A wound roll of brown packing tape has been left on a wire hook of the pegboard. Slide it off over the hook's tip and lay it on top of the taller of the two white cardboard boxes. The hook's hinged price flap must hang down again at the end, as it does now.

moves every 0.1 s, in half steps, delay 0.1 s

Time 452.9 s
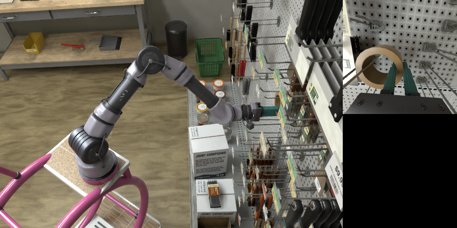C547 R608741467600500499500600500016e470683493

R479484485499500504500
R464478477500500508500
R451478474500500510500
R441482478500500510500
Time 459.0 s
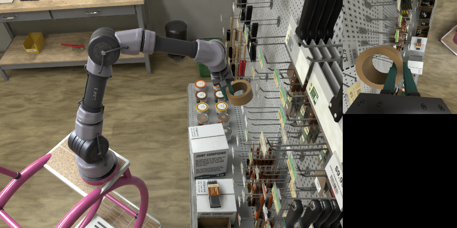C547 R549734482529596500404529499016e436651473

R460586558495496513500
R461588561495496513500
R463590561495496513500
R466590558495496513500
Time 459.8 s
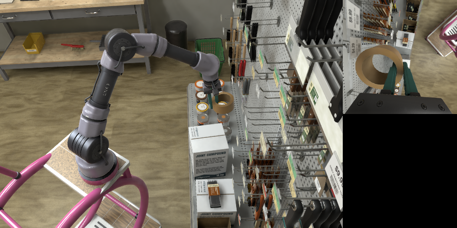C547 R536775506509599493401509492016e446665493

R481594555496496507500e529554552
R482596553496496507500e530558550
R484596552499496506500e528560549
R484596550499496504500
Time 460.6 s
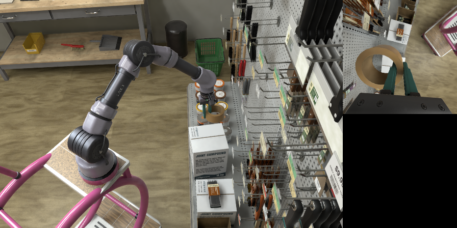C547 R530821530500599489401498485016e458693513

R485598546500496502500e518578539
R483600547500494500500e512580538
R481598545502494500500e513580534
R482598543501496502500e512584529
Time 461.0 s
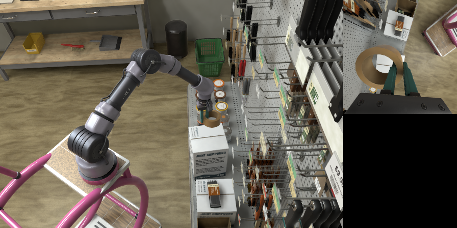C547 R527840538498599488402496481016e462710521

R482600543502496500500
R480602543502494500500
R480602541504494501500
R481602539504494499500
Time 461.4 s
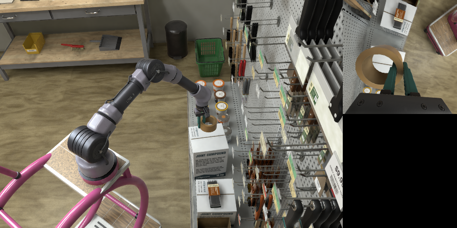C547 R523865548496599489403494477016e464729526

R479602538504496499500
R477600538504496499500e495598513
R478602534505494497500
R478604534507494497500
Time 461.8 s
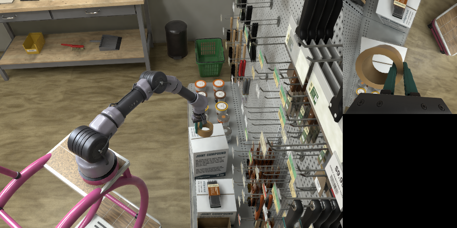C547 R518888556497600492404495473016e464749528

R478604532507494497500
R479602528507494496500
R482590523507494496500
R486576515507496496500
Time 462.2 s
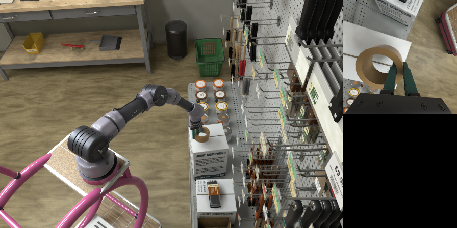C547 R514907561498600495405497469016e463771526

R491556510507496496500
R494540507
R497524503504498499500
R498514501
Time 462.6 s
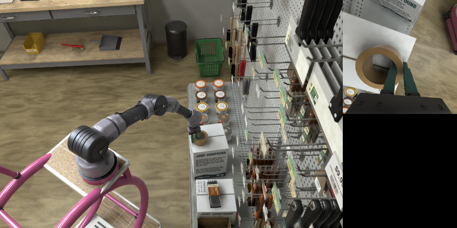C547 R513918563500600499406500467016e462781523

R498506500500500500500
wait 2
R496506499500500500528
R496504499
R496500499
R496490499
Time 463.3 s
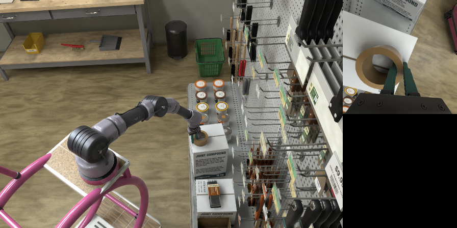C547 R513918563500600499406500467016e462781523

R494472499
R496448501
R492430500e496416528
R488416499e491404529
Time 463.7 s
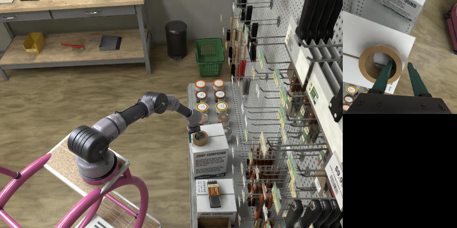C547 R512909563500600500406500467044e462770526

R480412499
R474416498
R469432499
R471448500
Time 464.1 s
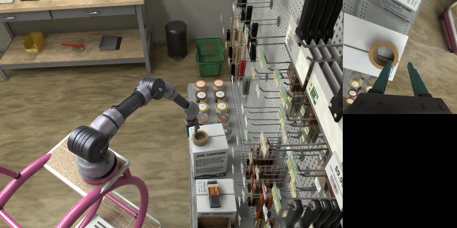C547 R508892563500600500406500467044e460750531

R475466500
R484478500
R490490498
hold
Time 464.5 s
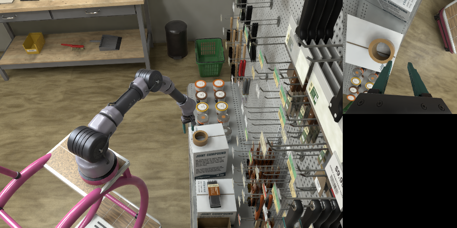C547 R504888563500600499406500467044e458744532

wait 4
R500496500
hold
R500496498
hold
hold
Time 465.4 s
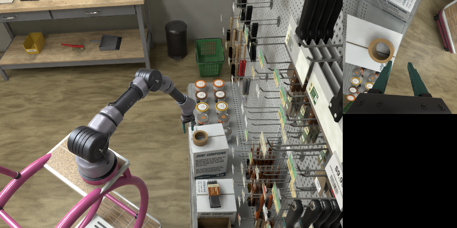C547 R504888563500600499406500467044e458744532

hold
hold
hold
hold
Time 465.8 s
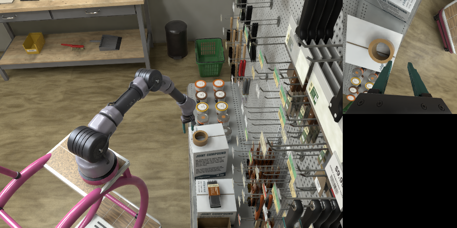C547 R504888563500600499406500467044e458744532

hold
hold
hold
hold
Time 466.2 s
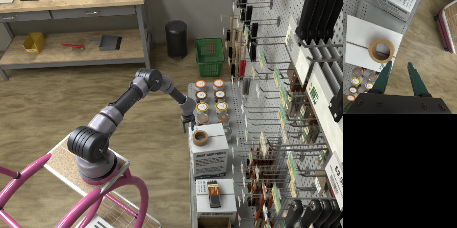C547 R504888563500600499406500467044e458744532

done
